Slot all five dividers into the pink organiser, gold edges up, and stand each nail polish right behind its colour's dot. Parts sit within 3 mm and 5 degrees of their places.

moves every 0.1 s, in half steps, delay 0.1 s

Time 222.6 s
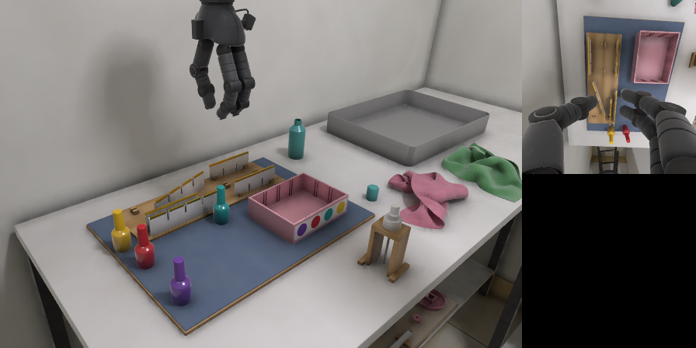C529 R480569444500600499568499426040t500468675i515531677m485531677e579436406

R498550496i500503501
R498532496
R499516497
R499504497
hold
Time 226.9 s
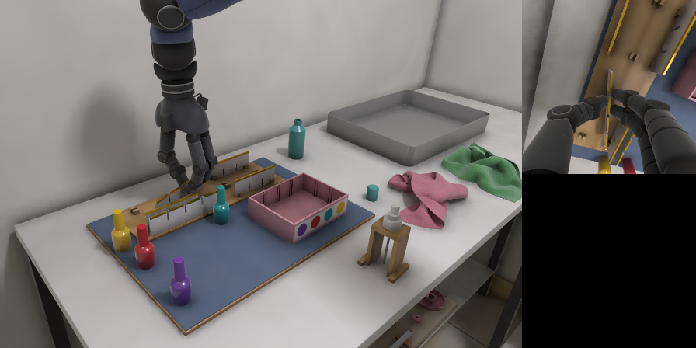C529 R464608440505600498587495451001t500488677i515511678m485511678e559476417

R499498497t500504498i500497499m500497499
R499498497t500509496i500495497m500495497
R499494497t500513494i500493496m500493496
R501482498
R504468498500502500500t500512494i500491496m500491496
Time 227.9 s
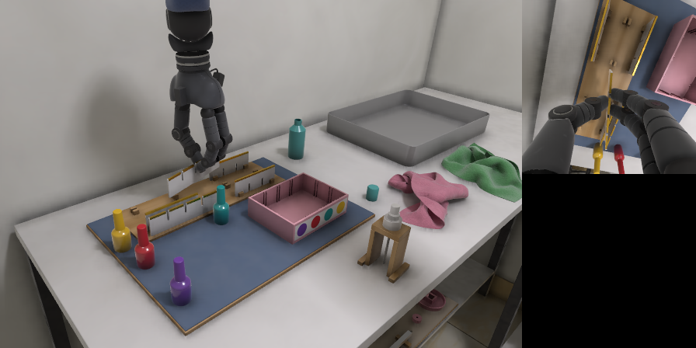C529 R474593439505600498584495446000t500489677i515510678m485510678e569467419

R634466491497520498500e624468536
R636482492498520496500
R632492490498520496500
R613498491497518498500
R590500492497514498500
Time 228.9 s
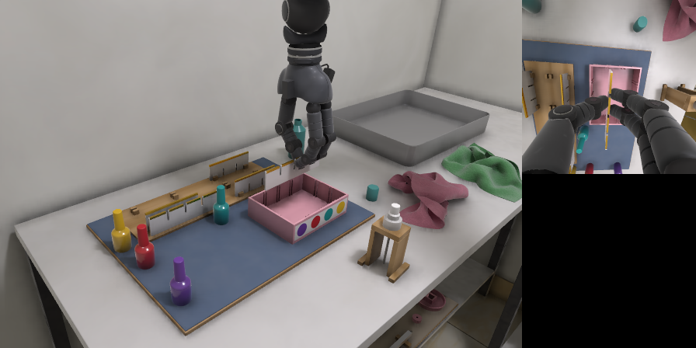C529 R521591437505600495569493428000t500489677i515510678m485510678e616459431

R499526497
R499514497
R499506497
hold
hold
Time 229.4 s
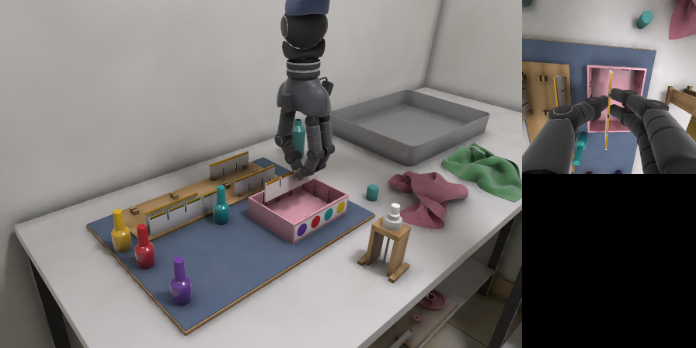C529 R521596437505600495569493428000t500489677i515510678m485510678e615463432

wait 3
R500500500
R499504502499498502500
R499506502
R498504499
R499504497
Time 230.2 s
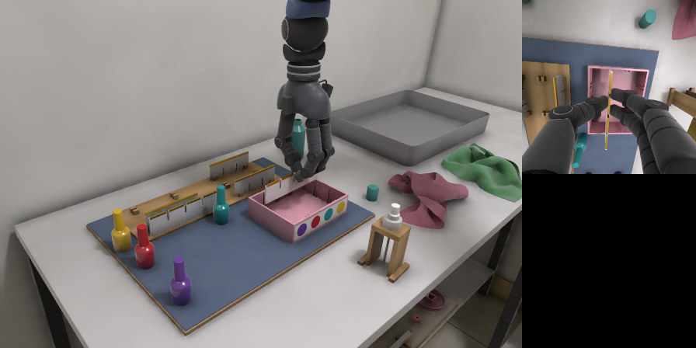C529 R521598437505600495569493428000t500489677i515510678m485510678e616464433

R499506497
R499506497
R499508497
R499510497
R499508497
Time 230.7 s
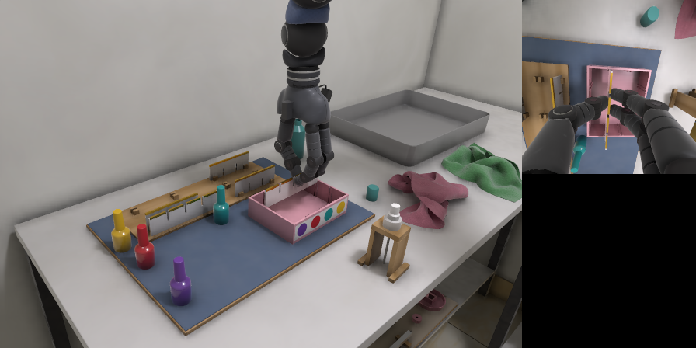C529 R521600437505600495569493428000t500489677i515510678m485510678e615465433

R499508497
R499508497
R498508499
R498508499
R499510497
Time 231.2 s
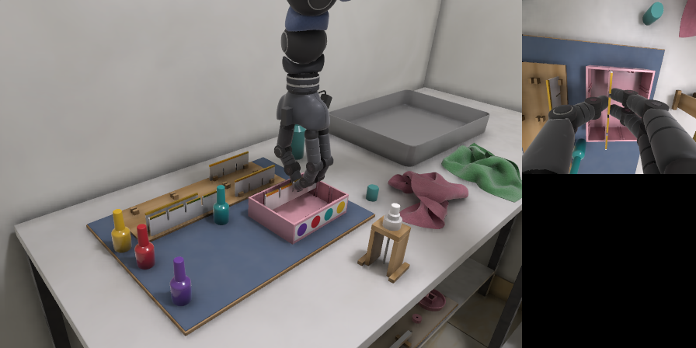C529 R521603437505600495569493428000t500489677i515510678m485510678e615467434

R499508497e492508502
R499508497e493504501
R499508497
R499508497
R498508499
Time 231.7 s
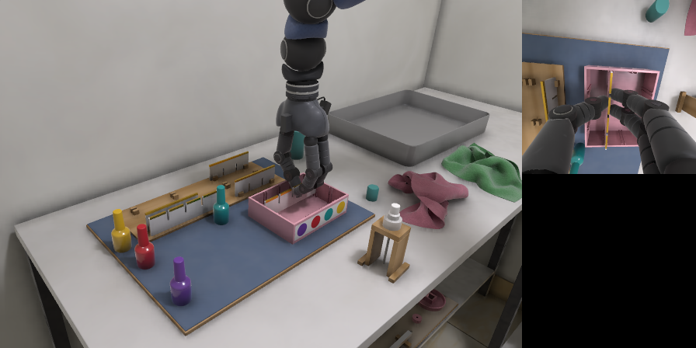C529 R521606437505600495569493428000t500489677i515510678m485510678e614469434

R499508497
R499508497
hold
hold
hold
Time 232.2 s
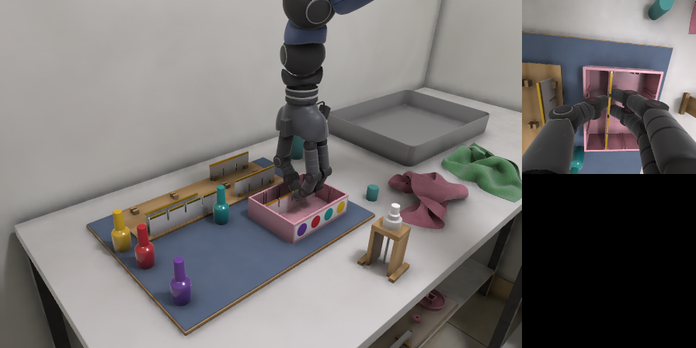C529 R521608437505600495569493428000t500490677i515510678m485510678e613470435

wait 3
R499500497
hold
hold
Rt500506497i500496498m500495498
R498498499t500501500i500499500m500499500
Rt500498500i500501500m500501500
R499498497t500497500i500503500m500503500
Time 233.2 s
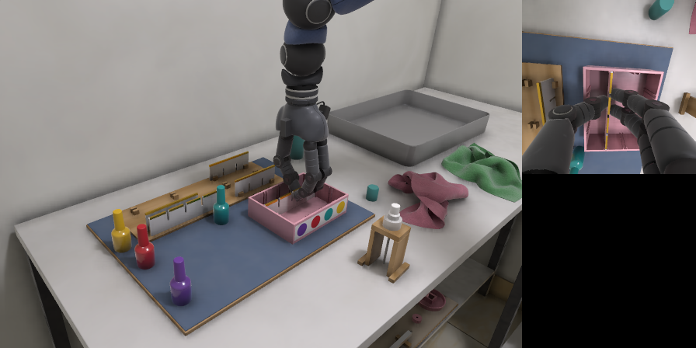C529 R521608437505600495569493428000t500489677i515511678m485511678e613470435

R499498497t500496500i500504500m500504500
R499496497t500494500i500505500m500505500
R499490497t500496500
R499480497t500501500i500499500m500499500
R498466496t500502500
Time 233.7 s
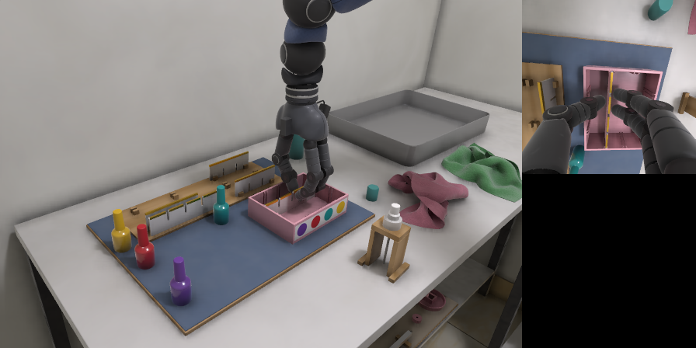C529 R521607437505600495569493428011t500483677i515516678m485516678e613470435

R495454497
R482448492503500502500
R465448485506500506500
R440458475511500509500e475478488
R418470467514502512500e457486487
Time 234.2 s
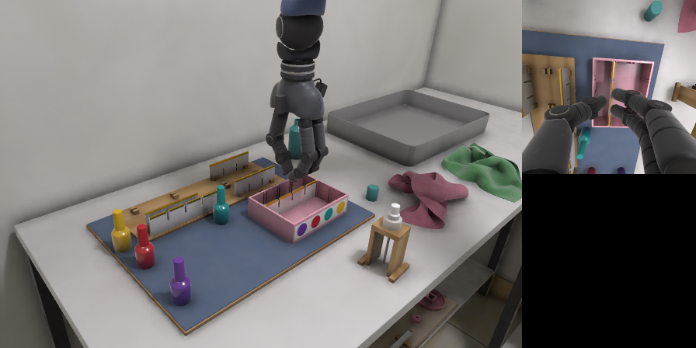C529 R516595435502600498569498428006t500485677i515514678m485513678e614464432

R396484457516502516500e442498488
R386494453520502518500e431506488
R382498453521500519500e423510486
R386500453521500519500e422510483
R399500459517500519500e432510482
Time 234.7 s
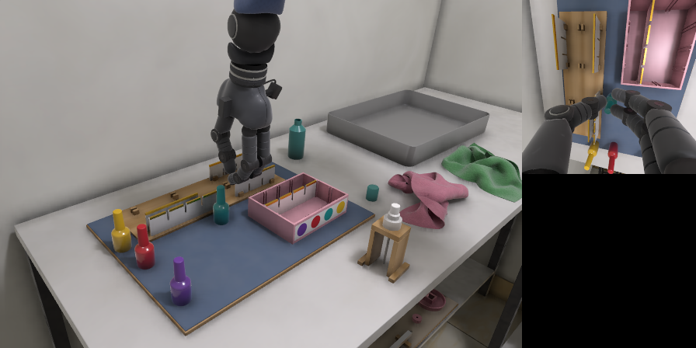C529 R486593425487598515567520429006t500485677i515513678m485513678e597462428

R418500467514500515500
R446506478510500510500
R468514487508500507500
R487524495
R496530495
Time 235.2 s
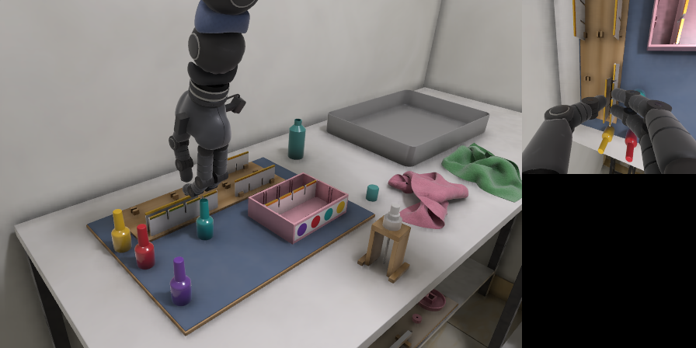C529 R469595419478594525565533431006t500485677i515513678m485513678e582464424

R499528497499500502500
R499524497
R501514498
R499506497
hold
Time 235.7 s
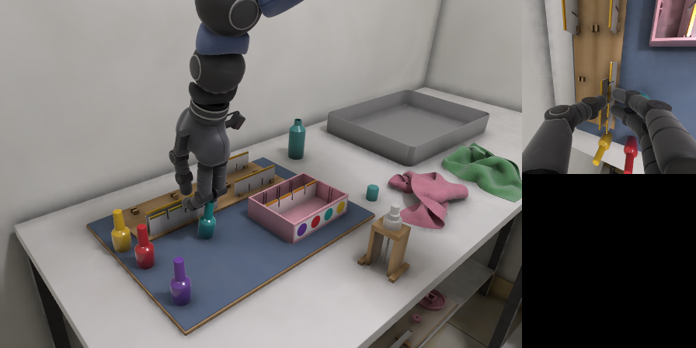C529 R469602419477594524564534431006t500485677i515513678m485513678e580469425

hold
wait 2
R499494497499500497500
R498490499498500496500
R496488500494500494500
R497486501493500492500
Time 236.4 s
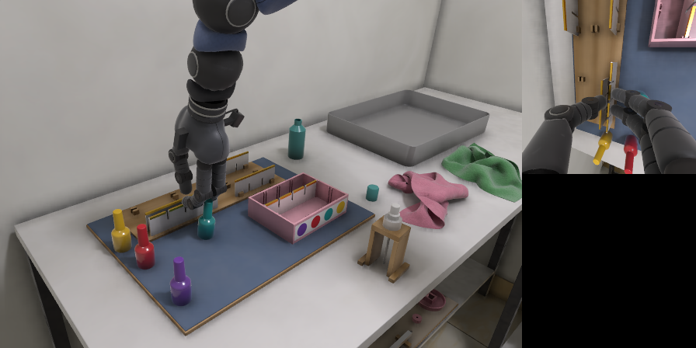C529 R469601419479595523565531431006t500485677i515513678m485513678e580469425

R496484502492500491500
R496482502490500490500
R498480503488500489500t500497500i500503500m500503500
R503480506486500488500
R511482513486502485500
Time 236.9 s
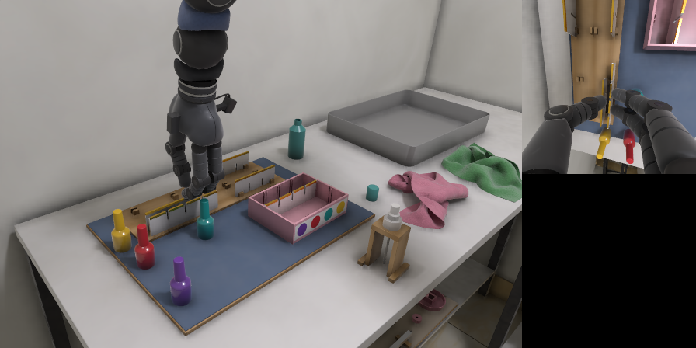C529 R469597420488598513567518428009t500483677i515515678m485514678e578467423

R518490522484500484500e491498495
R524500527485500487500e491508500
R522510531486500488500
R517518530490500490500
R511524520493500492500
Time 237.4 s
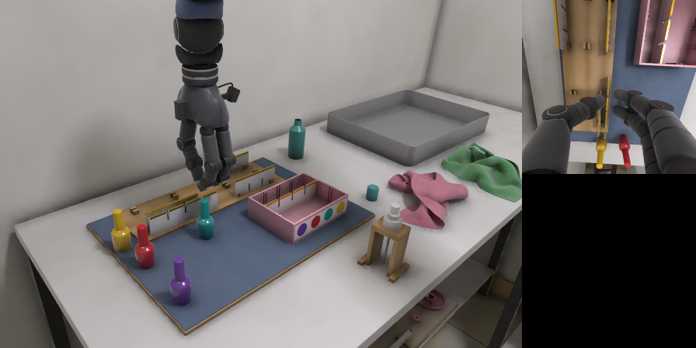C529 R475597427500600499568499427012t500482677i515516678m485516678e577468423

R508524509497500494500
R503518502
R501508498
R499504497
hold
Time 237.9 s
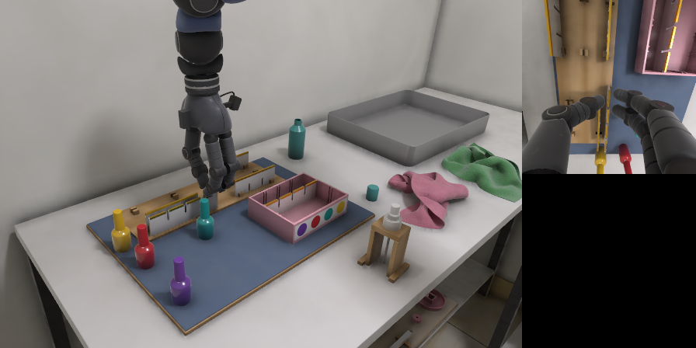C529 R477602429504600497568495427012t500482677i515516678m485516678e574472424

hold
hold
R501502498
R502510497
R500518496499500502500
R499524497t500505500i500496500m500496500
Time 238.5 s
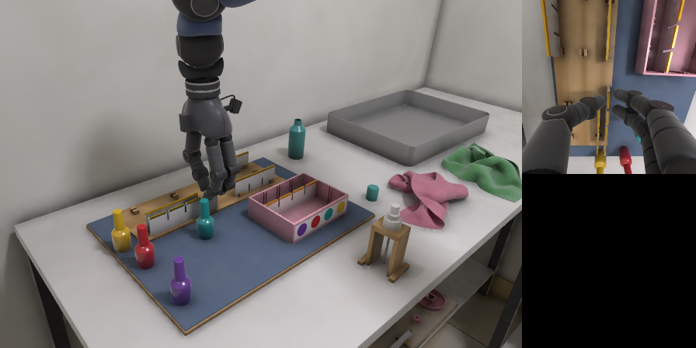C529 R477604429504600497568495427012t500482677i515516678m485516678e574473424

R499520497m500495500
R499512497t500505500i500495500m500495500
R499504497t500506500i500495500m500495500
Rt500505500i500495500m500495500
Rt500501500i500495500m500499500
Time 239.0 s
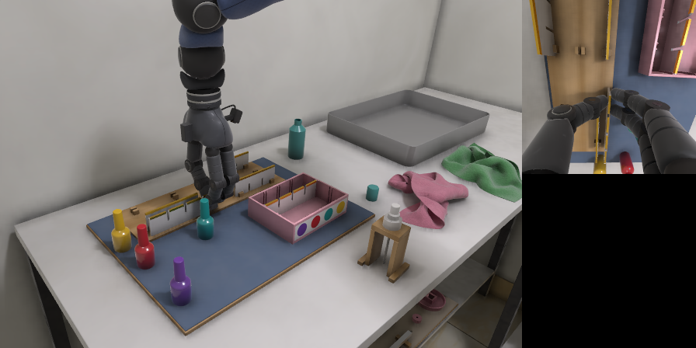C529 R477608429503600496568495427000t500488677i515511678m485511679e574476425

Rt500504497i500497498m500496498
Rt500509496i500495497m500493497
R499496497t500513494i500493496m500491496
R499484497
R499470497i500492497m500491496
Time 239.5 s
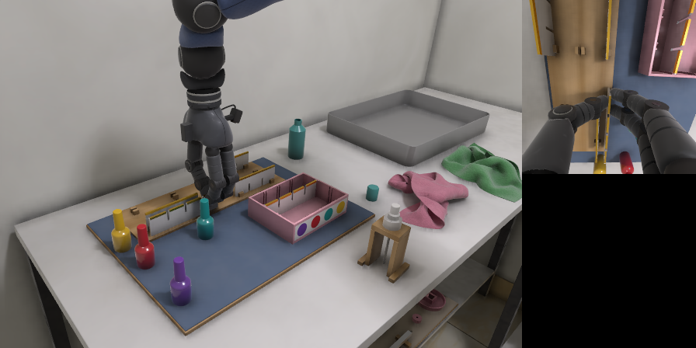C529 R477608429503600496568495427000t500489676i515510678m485510678e574476425

R501452498
R505440499
R521434500e522458494
R542436503
R573448509498500499500
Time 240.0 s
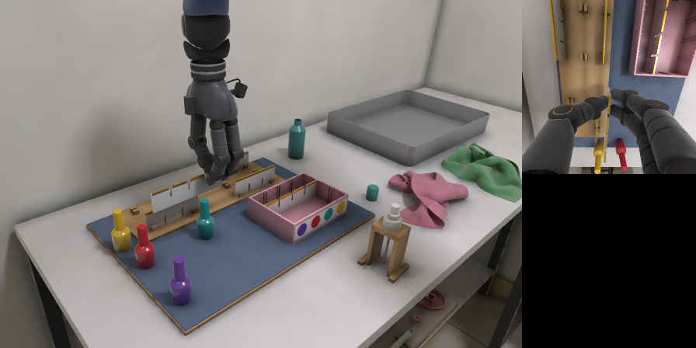C529 R480594429503600497568496427000t500489676i515510678m485510678e579468424

R600464511
R620478515e604476523
R629488516499498497500
R632496515498498496500
R626498514
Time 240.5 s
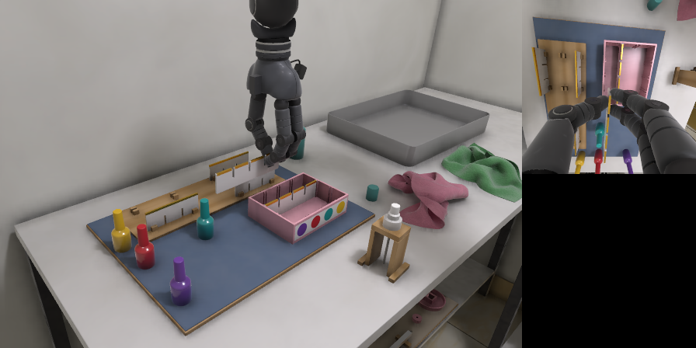C529 R510587433503600496569495428000t500489676i515510678m485510678e605459429

R606498512e592494509
R583500508e570494503
R551506504
R527514501
R511524501499500497500
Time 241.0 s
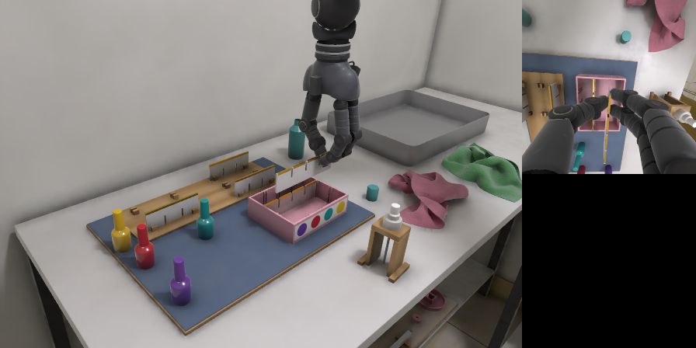C529 R533588436504600495569494428000t500489676i515510678m485510678e629457431

R503530499
R499530497
R499524497
R499514497
R498506496
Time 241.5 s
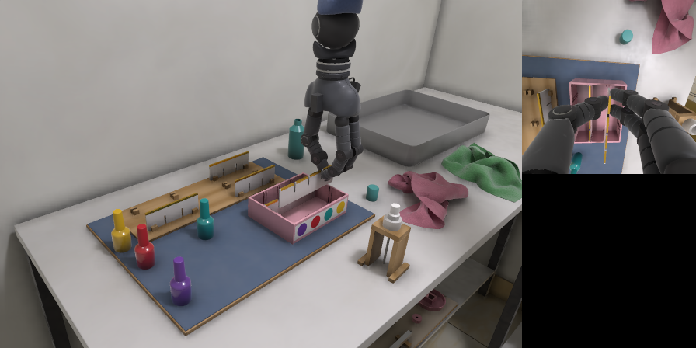C529 R534596436505600495569493428000t500489676i515510678m485510678e628463433

hold
R499498497
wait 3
R498502499500498500500
R499506502498496499500
R500506500
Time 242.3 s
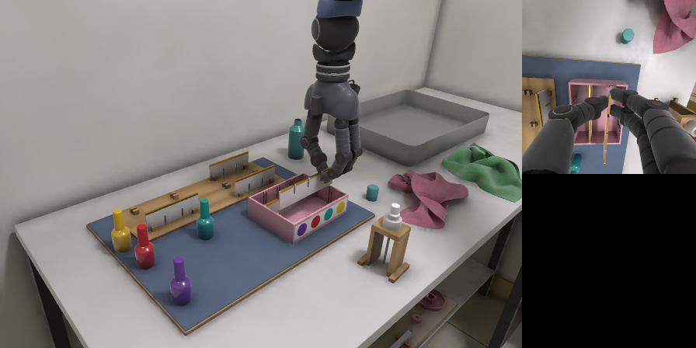C529 R534597436505600495569493428000t500489676i515510678m485510678e628463434

R499504497
R499504497
R499506497
R498506499
R498506499
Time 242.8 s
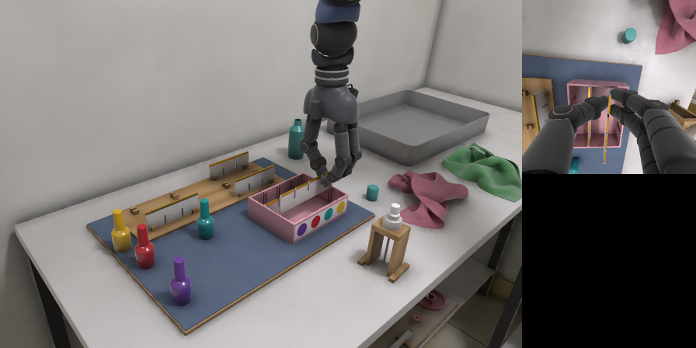C529 R534599436505600494570492429000t500489676i515510678m485510678e627465434

R499508497
R501508498
R501506498
R499506497
R499508497
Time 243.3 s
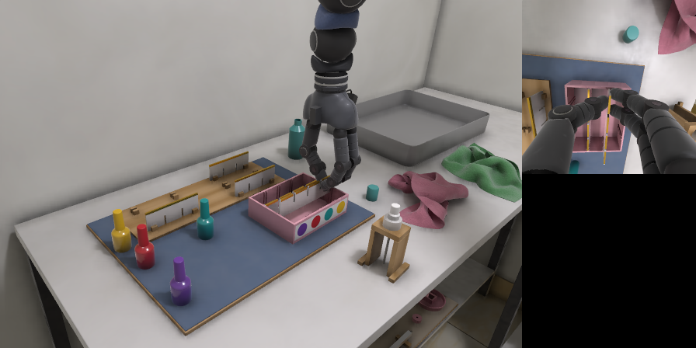C529 R534602437505600494570492429000t500489676i515510678m485510678e627466435

R499506497
R499502497
hold
hold
Rt500506497i500496498m500495498
R498498499t500501500i500499500m500499500
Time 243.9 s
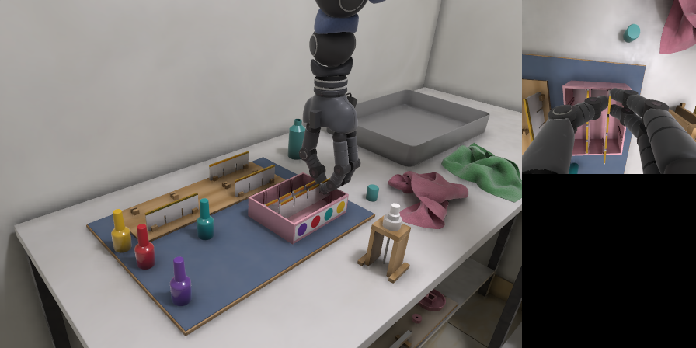C529 R534604437505600494570492429000t500489676i515510678m485510678e626467435

Rt500498500i500502500m500502500
Rt500497500i500503500m500503500
Rt500496500i500504500m500504500
R499496497t500495500i500506500m500505500
R499488497i500506501e504494498
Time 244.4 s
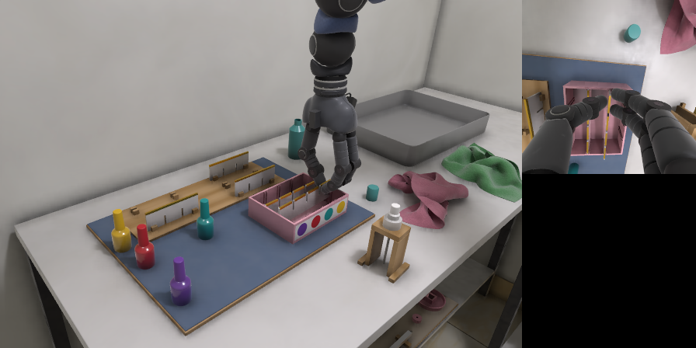C529 R534604437505600494570492429006t500485677i515513678m485513678e626468435

R499480497i500503501e505488496
R498472496e505486496
R494470494i500499500e505486496
R482474487501500503500e496490495
R468482479504500505500
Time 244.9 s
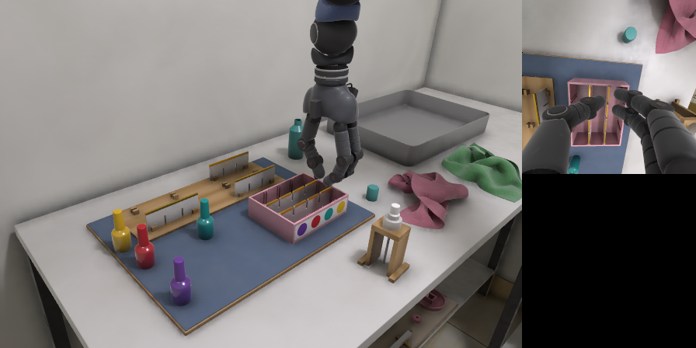C529 R533598436505600494570493429012t500482677i515517679m485516678e627464434

R455490474506500506500
R449496469506502506500
R458498473507502504500
R470498480505500503500
R484498488
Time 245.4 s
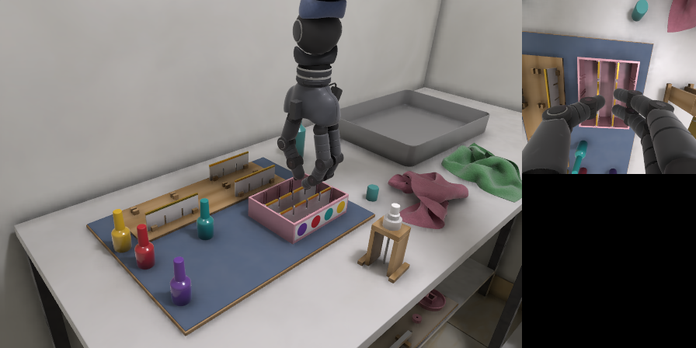C529 R522597430500600500570500428012t500482677i515517678m485516678e621463433

hold
hold
R498500499
hold
hold
